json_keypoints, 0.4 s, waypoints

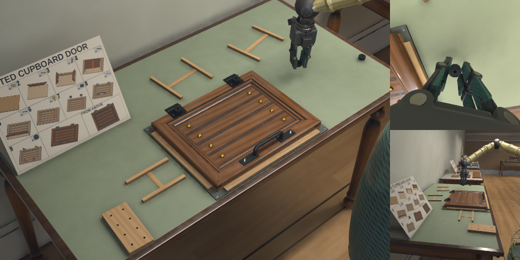R 785 -354 82, 1 -1 -100, -48 -88 0, 24. Base. Camera -282 962 1361, 56 -44 -70, -61 -79 1
{"arm": {"points": [784.1, -353.5, 202.0, 795.8, -335.0, 81.9, 774.7, -373.9, 82.1]}, "base": [0.0, 0.0, 0.000]}

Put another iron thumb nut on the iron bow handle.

{"arm": {"points": [701.3, -259.0, 211.8, 700.6, -243.0, 91.7, 702.5, -276.4, 91.9]}}
